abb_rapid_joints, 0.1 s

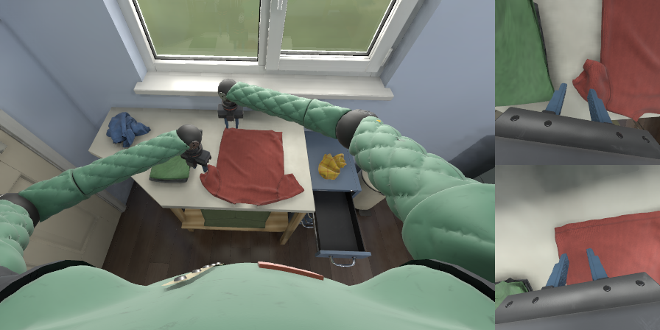R joints 60 12 -81 69 60 -80 58, 846 75 862, 2 0 -100, -1 -100 0, 35. L joints 33 45 -62 112 48 -87 36, 612 204 855, 3 0 -100, -36 -93 -1, 40. Torso joints 890. Base. Head 0 57. Camera 135 4 1634, 53 0 -85, 0 -100 0
T_ROB_R: MoveAbsJ [59.5,12.0,-81.2,69.0,59.8,-80.4,57.9], vmax, fine, tool0;
T_ROB_R: g_MoveTo 35.1;
T_ROB_L: MoveAbsJ [32.8,45.4,-61.9,111.9,47.6,-87.2,35.9], vmax, fine, tool0;
T_ROB_L: g_MoveTo 40.2;
Set_torso [889.7];
Set_base [0.0,0.0,0.0];
Set_head [-0.1,57.3];

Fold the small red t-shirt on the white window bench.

T_ROB_R: MoveAbsJ [59.1,7.6,-80.3,60.5,59.7,-78.8,58.5], vmax, fine, tool0;
T_ROB_L: MoveAbsJ [32.7,44.7,-61.3,110.4,48.3,-87.6,37.5], vmax, fine, tool0;
Set_head [0.0,57.3];
